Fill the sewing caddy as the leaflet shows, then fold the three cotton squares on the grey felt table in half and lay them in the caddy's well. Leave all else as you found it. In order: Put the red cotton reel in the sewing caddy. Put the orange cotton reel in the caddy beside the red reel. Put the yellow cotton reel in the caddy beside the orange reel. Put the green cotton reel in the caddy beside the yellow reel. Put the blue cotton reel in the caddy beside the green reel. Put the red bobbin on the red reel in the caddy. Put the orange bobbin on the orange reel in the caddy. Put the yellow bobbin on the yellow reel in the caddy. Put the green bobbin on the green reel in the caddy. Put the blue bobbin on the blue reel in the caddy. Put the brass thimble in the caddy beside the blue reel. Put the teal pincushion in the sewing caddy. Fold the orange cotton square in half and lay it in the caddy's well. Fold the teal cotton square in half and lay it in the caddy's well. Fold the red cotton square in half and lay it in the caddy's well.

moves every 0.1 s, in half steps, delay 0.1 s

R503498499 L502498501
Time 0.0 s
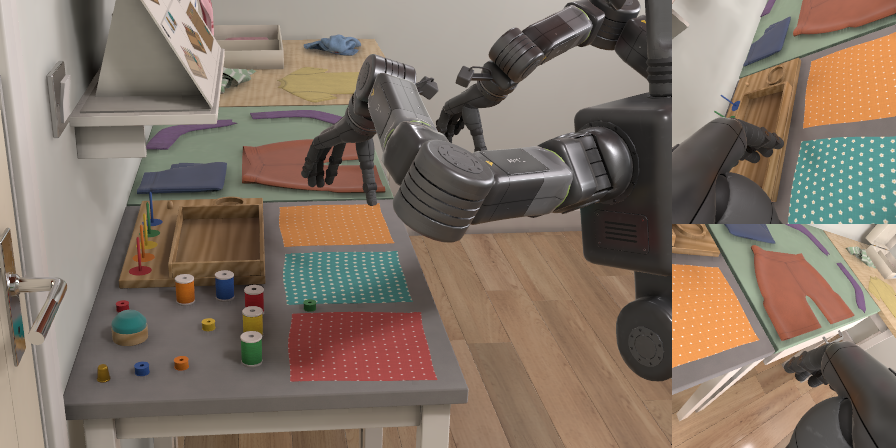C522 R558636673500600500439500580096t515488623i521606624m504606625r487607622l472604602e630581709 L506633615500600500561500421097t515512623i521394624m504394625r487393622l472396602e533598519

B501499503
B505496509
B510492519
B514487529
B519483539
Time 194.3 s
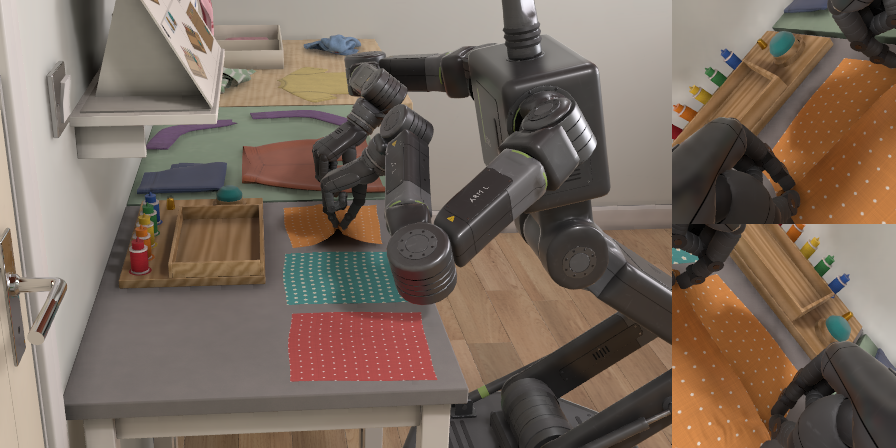C522 R500665701493600500410493457000t515542622i518552623m506545563r490543556l478541551e520627790 L504665659493600500597507475000t516459623i517445624m506455563r490457556l478458551e534650580

R494464500499502504500t500499502i499503502 L493462497499500504500e485474500
R493462497500502504500 L493462497499500504500
R491462496500500504500t500503501i500498501l500500502 L490464498500502504500e486470499
R488464497500500504500t500503500i500497500 L487464499500502504500e486460492
R489468500i500496500 L488468497500500504500e488458491
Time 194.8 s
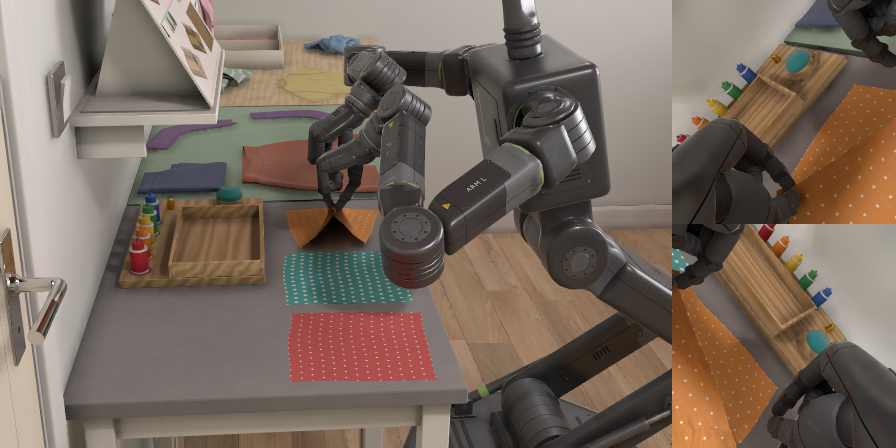C522 R497656700490599499410490457000t515541625i516555626m506543574r490541566l479539560e518622790 L501656658490599499596510475000t516459623i517445624m506455563r490457556l478458551e530643581

R494478500t501505498i501495498m500500499 L494478498
R500492500499500502500t501511496i502490496m500500497r500500498l500500498
Rt501506498i501496498r500500497
R503500499m500500497l500500497
Rm500500497r500500497
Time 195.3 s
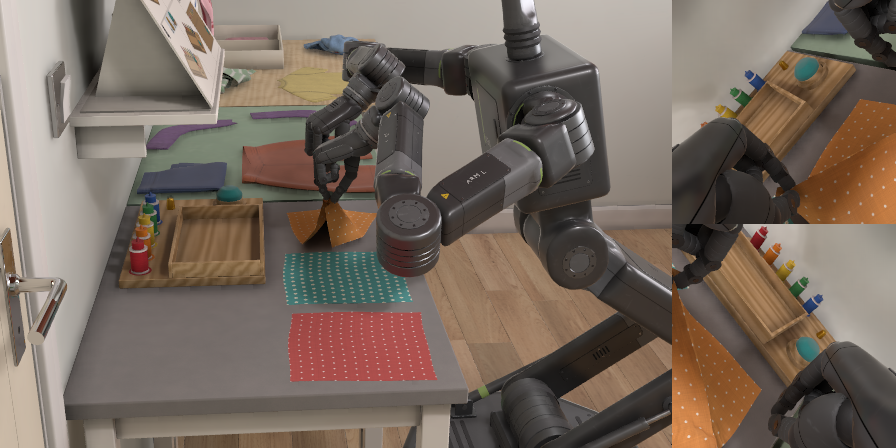C522 R496652700488599499410489458000t515542624i517553625m507543572r490541563l479539558e518620789 L499652658488599499596511475000t516458623i517445624m506455563r490457556l478458551e528638579

Rt500504499m500500497l500501498
Rm500501498r500501498l500501498
hold
hold
Ri501496499
hold
hold
Ri500496499
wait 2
Rt501503499
hold
R503502497t500499499i500501499m500500501r500499501l501500501
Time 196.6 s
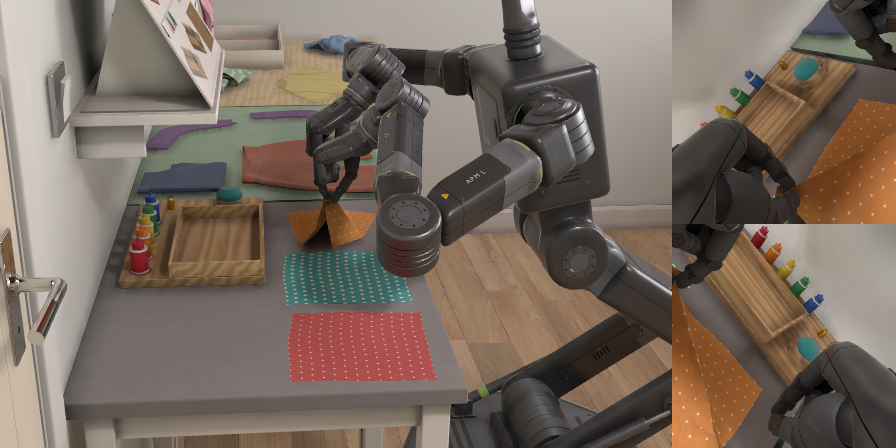C522 R496652700488599499410489458000t515542624i517554626m507544568r490542560l478540555e518620789 L499652658488599500596511475000t516458623i517445624m506455563r490457556l478458551e528638579

R507508492501500498500t500489500i499509500m500499504r500499503l501499503
R510516487500500494500t500483500i499515500m500500505r500499505l500499504
R510520485500500494500t500484500i498514500m500499504l500499504
R510524487500500494500t500491500i499509500m500500502l500500502
R510524487500500494500
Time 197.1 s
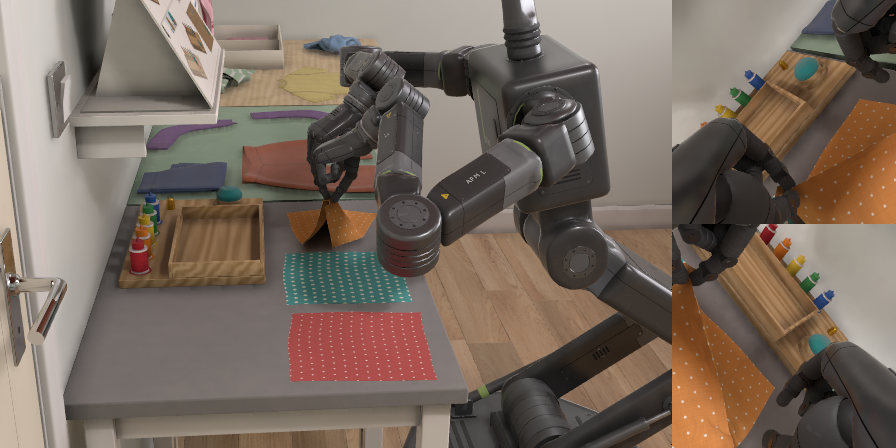C522 R498656698491600499410492457015t515526624i515568625m507543574r491540565l479539559e516622787 L499652658488599499596511475000t516458623i517445624m506455563r490457556l478458551e528638579

R509526488500502494500
R509526488500500494500
R508526490500500494500
R507524492500500494500
R505526493t500501500
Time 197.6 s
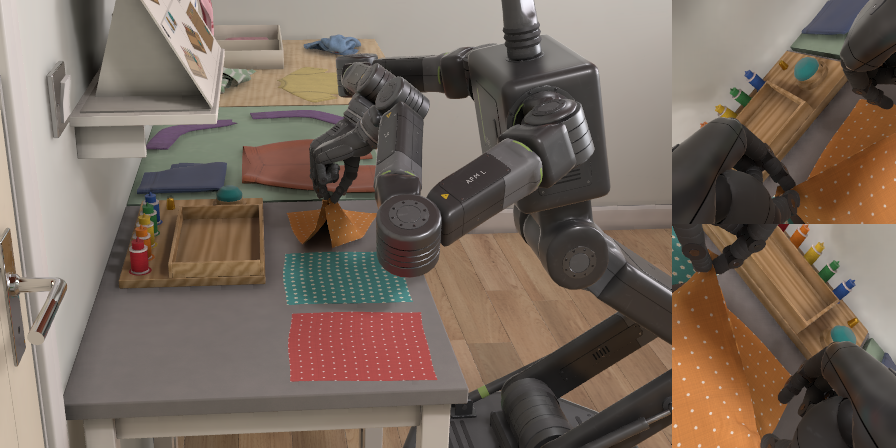C522 R500664695498600500409498458018t515524624i515570625m507543574r490540566l479539560e515627784 L499652658488599500596511475000t516458623i517445624m506455563r490457556l478458551e528638579

R505528493
R504526495
R505522498
R503518499
R503512499
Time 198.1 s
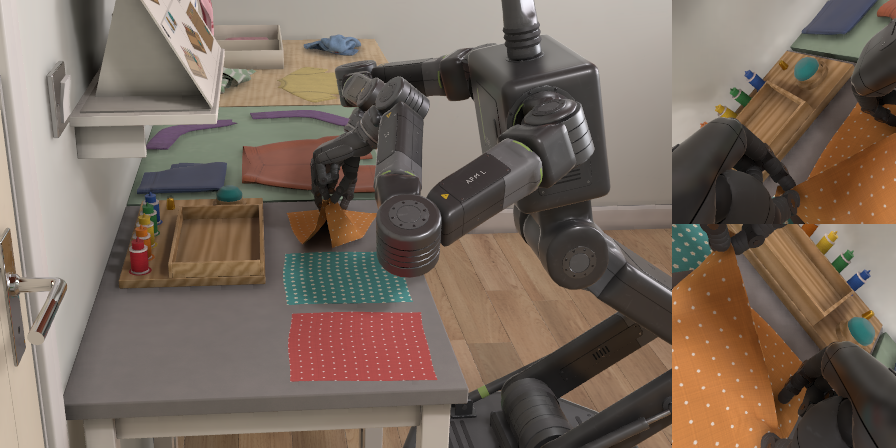C522 R500670694499600500409499458017t515525624i515570625m507543574r490540566l479539560e515631783 L499652658488599500596511475000t516458623i517445624m506455563r490457556l478458551e528638579

R503506499
Rt500502500i500498500
Rt501506499i501493499m500500498r500500499l500500499
Rt502511498i502489497m500500497r500500497l500500497
Rm500500497l501500497
R500506500t502509499i500495499m500500497r500500497
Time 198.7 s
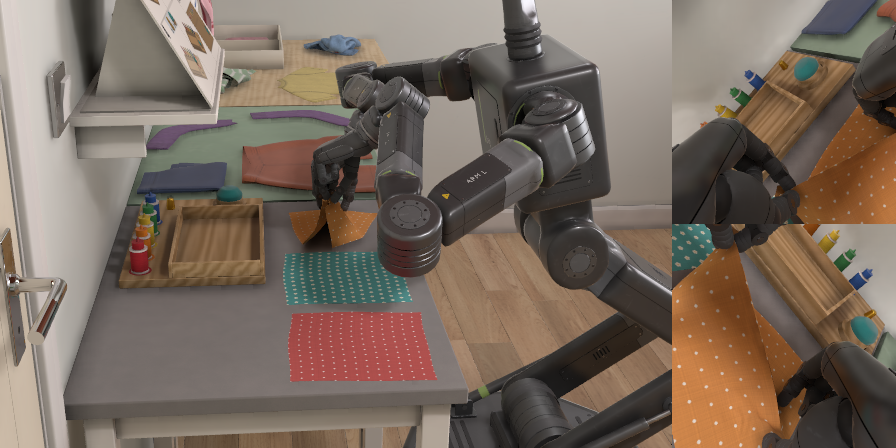C522 R501671694499600500409499458013t514526624i516564624m507543572r491540564l479539558e515632783 L500652658488599499596511475000t516458623i517445624m506455563r490457556l478458551e528638579

Ri499499500m500500497r499500497l501501498
Rt501501500i499502501m500500497l500500498
Rm500500497r500500497l500500498
Rm500501498r500501498l500501498
Rt501502500
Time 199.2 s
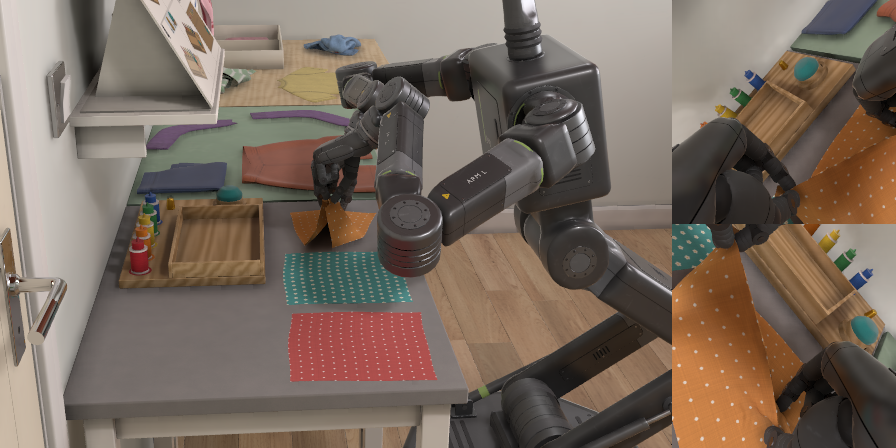C522 R500671693499600500409499458007t515530623i516561624m507544567r490540559l479540554e515632783 L500652658488599500596511475000t516458623i517445624m506455563r490457556l478458551e528638579

Rt501505500i500497500
Rt501510498i501493498m500500499r500501499
Rt501512497i501491497m500500498l500500499
Rt501512497i501492498r500501498l500501498
Rt501507498m500501498
Rr500501498
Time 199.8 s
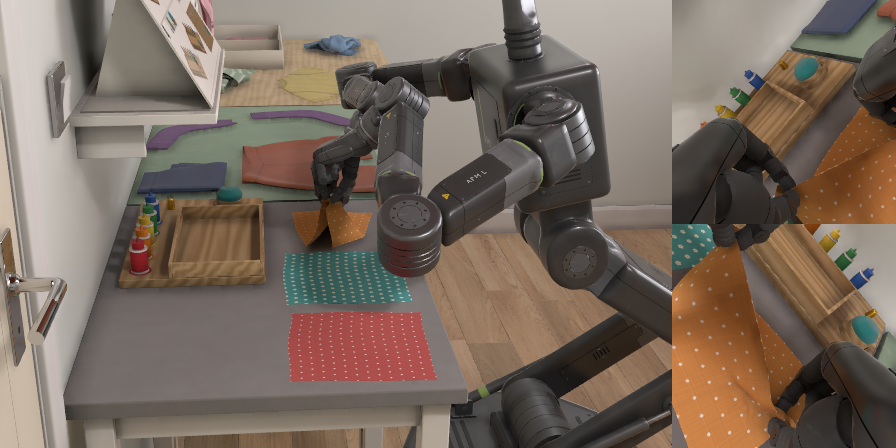C522 R500671693499600500409499458000t515539621i517554622m507544564r490542558l478541552e515632783 L499652658488599500596511475000t516458623i517445624m506455563r490457556l478458551e528638579

Rt501506499i501496499
Ri501495499
Rt501507498
Rt501508498i501493498
hold
hold
Rt501509497i501492497
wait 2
R501496503 L500496500
R498488506e499486504 L498492499
R495474507501500503500e498478506 L496490499499500502500
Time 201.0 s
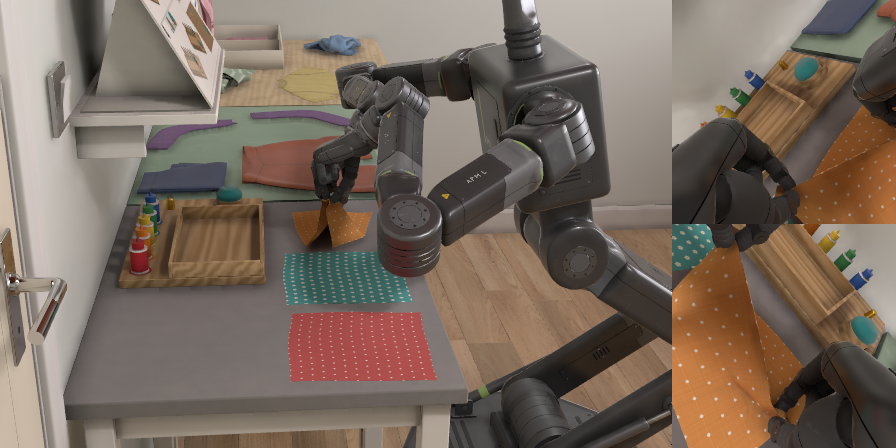C522 R500671694499600500409499458000t515540622i517553623m507545563r490543556l478542551e515632783 L499652658488599500596511475000t516458623i517445624m506455563r490457556l478458551e528638579

R495464507500500504500 L496488499
R495460507 L496486499
R493462506499500504500 L496488499
R491464505499500504500 L494488498499500502500
R492464503500500504500 L494490498
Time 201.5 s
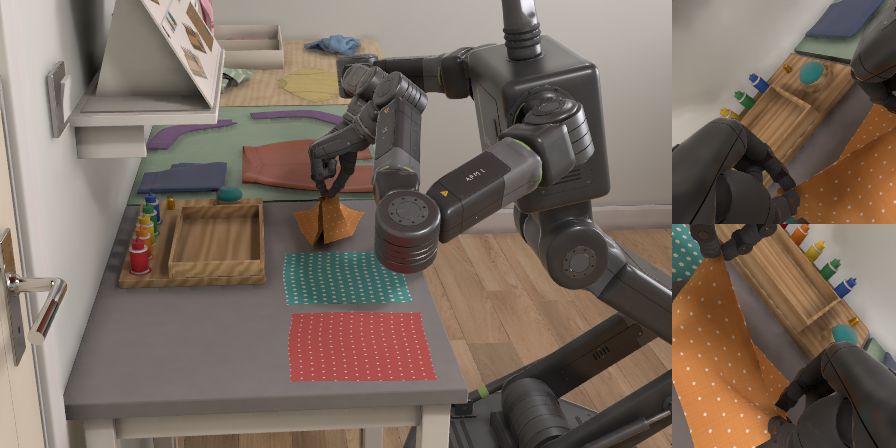C522 R498663695496600500409496458000t515540623i517553623m507545563r490543556l478542551e515627784 L498650658488599499596512475000t516458623i517445624m506455563r490457556l478458551e527637580

R492464503500500506500 L497488497499502502500
R492464503500500506500 L497488497
R490464505500500506500 L496488499501500503500
R488464504500500506500 L494488498
R488466502500500506500 L494488498499500502500
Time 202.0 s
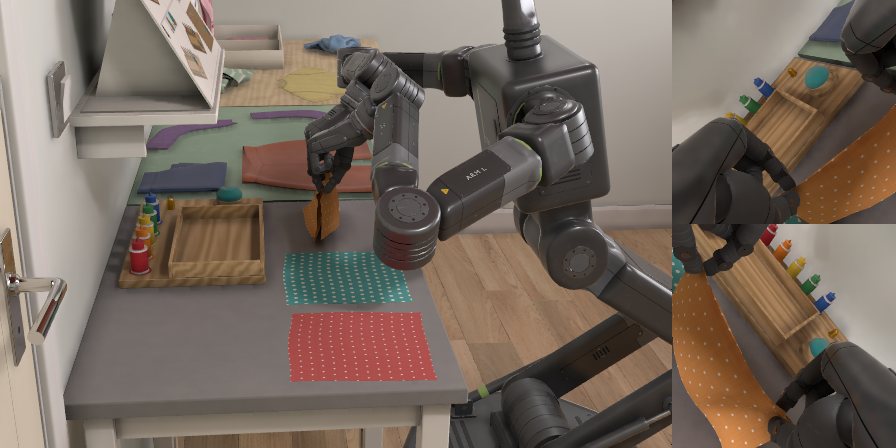C522 R496654696491600499410492458000t515540623i517553623m507545563r490543556l478542551e515622785 L496647657486599499596513474000t516458623i517445624m506455563r490457556l478458551e527635579

R488464502500500506500 L494488498
R489466500500500506500e499478502 L496490499
R489470500500500506500 L498490499499500502500
R492478499 L498492499
R494484500499500504500 L498494499
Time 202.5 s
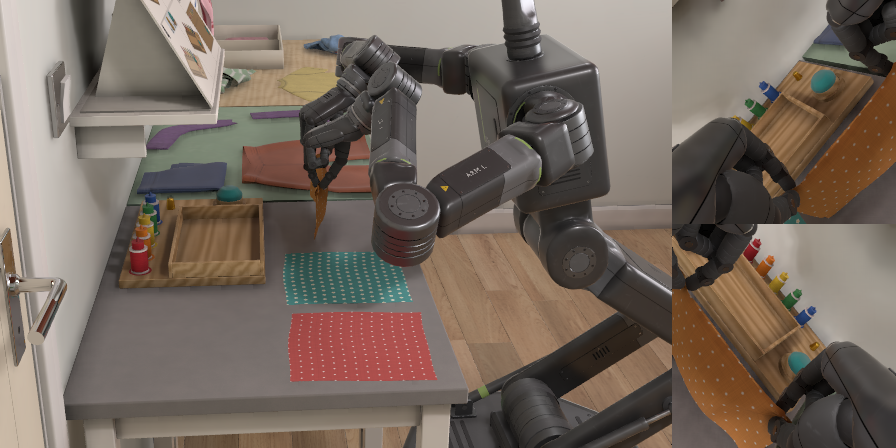C522 R492646697486599499410487458000t515540623i517553623m507545563r490543556l478542551e515617785 L495645657485599499596514474000t516458623i517445624m506455563r490457556l478458551e527634579

hold
hold
hold
hold
hold
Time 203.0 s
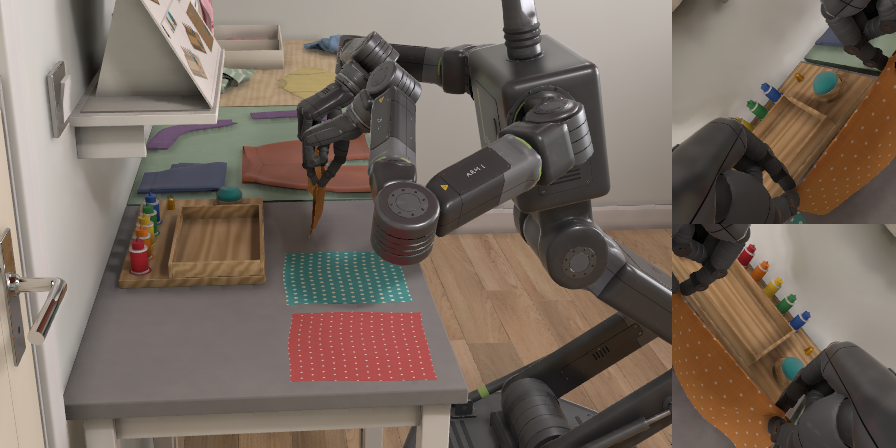C522 R491644697484599498411485458000t515540623i517553623m507545563r490543556l478542551e515617786 L494644657485599498596514474000t516458623i517445624m506455563r490457556l478458551e527633579

hold
hold
R502496501
hold
hold
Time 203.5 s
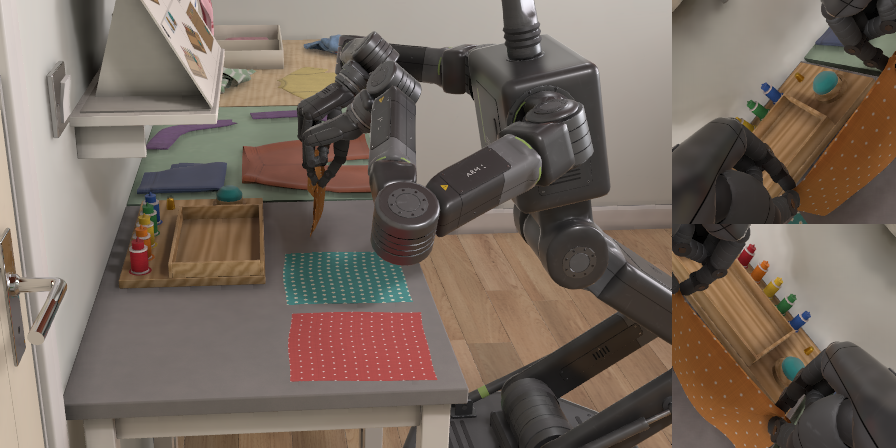C522 R491644697484599498410485458000t515540623i517553623m507545563r490543556l478542551e515617786 L494644657485599498596514474000t515458623i517445624m506455563r490457556l478458551e527633579

hold
hold
hold
hold
hold
hold
